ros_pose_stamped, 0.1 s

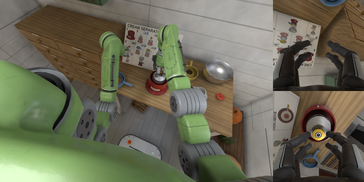R 565 78 176, 0 0 -100, -87 -49 0, 39, tips 18 -28 147, 18 27 147, -18 27 146, -18 -27 146. L 575 355 223, 59 25 -77, -39 92 0, 43, tips 18 29 146, 18 -29 146, -18 -29 147, -18 29 146. Base. Camera 94 28 738, 44 19 -88, 40 -92 0
right_pose: {position: {x: 0.5646, y: 0.0778, z: 0.1764}, orientation: {x: -0.864, y: 0.504, z: -0.001, w: 0.001}}
right_gripper: {position: 0.0391}
right_thumb: {thumb_x: 0.0182, thumb_y: -0.0277, thumb_z: 0.1469}
right_index: {index_x: 0.0184, index_y: 0.0275, index_z: 0.1467}
right_middle: {middle_x: -0.0184, middle_y: 0.0270, middle_z: 0.1465}
right_ring: {ring_x: -0.0184, ring_y: -0.0272, ring_z: 0.1465}
left_pose: {position: {x: 0.5749, y: 0.3553, z: 0.2228}, orientation: {x: -0.190, y: 0.921, z: 0.067, w: 0.333}}
left_gripper: {position: 0.0426}
left_thumb: {thumb_x: 0.0185, thumb_y: 0.0294, thumb_z: 0.1464}
left_index: {index_x: 0.0184, index_y: -0.0292, index_z: 0.1464}
left_middle: {middle_x: -0.0184, middle_y: -0.0287, middle_z: 0.1466}
left_ring: {ring_x: -0.0184, ring_y: 0.0287, ring_z: 0.1463}
base: {forward: 0.0000, left: 0.0000, turn_left: 0.000}

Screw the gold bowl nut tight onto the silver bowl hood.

right_pose: {position: {x: 0.5582, y: 0.0712, z: 0.1755}, orientation: {x: -0.961, y: 0.276, z: -0.001, w: 0.001}}
right_gripper: {position: 0.0390}
right_thumb: {thumb_x: 0.0182, thumb_y: -0.0275, thumb_z: 0.1469}
right_index: {index_x: 0.0184, index_y: 0.0274, index_z: 0.1468}
right_middle: {middle_x: -0.0184, middle_y: 0.0273, middle_z: 0.1465}
right_ring: {ring_x: -0.0184, ring_y: -0.0273, ring_z: 0.1464}
left_pose: {position: {x: 0.5751, y: 0.3553, z: 0.2228}, orientation: {x: -0.190, y: 0.921, z: 0.067, w: 0.333}}
left_gripper: {position: 0.0424}
left_thumb: {thumb_x: 0.0185, thumb_y: 0.0295, thumb_z: 0.1464}
left_index: {index_x: 0.0184, index_y: -0.0297, index_z: 0.1463}
left_middle: {middle_x: -0.0184, middle_y: -0.0282, middle_z: 0.1464}
left_ring: {ring_x: -0.0184, ring_y: 0.0283, ring_z: 0.1464}
base: {forward: 0.0001, left: -0.0001, turn_left: 0.000}
